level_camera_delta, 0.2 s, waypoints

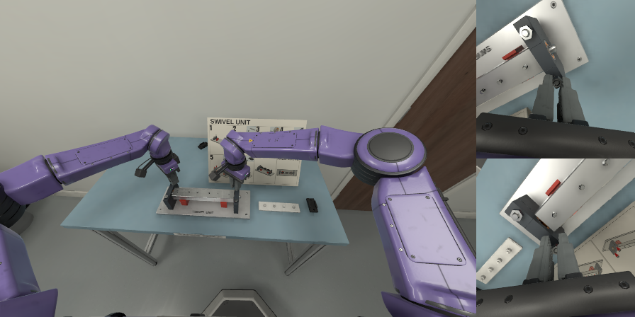R -9 520 368, 0 100 0, -78 0 62, 12. L -264 522 396, 0 100 0, -73 0 69, 12. Base. Camera 1481, 0 71 71, 100 0 0

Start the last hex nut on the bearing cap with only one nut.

R497500501500529500488 L502500498500535500488 B500500500
